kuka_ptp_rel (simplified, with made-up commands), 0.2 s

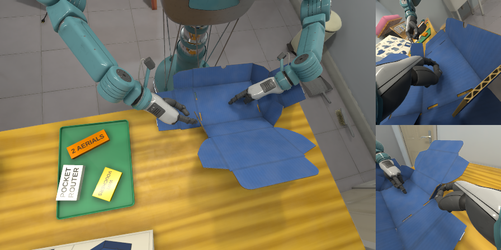R joints 46 53 -51 88 103 -50 1, 490 -203 888, -32 58 -75, 91 40 -8, 0, tips 33 78 95, 29 110 122, 6 41 64. L joints 43 24 -46 86 70 -67 -46, 479 66 825, 1 -7 -100, -16 98 -7, 0, tips 33 -78 95, 29 -110 121, 6 -40 64. Torso joints 318. Base. Camera 719 -303 1449, -28 19 -94, 23 97 12

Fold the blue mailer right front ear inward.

R: PTP_REL {A1 -7.68, A2 5.97, A3 3.45, A4 6.45, A5 2.03, A6 5.69, A7 -11.61}
L: PTP_REL {A1 0.01, A2 -0.01, A3 0.02, A4 -0.12, A5 0.07, A6 0.01, A7 -0.11}
L: SET_index({index_x 0.9, index_y 0.6, index_z -0.3})
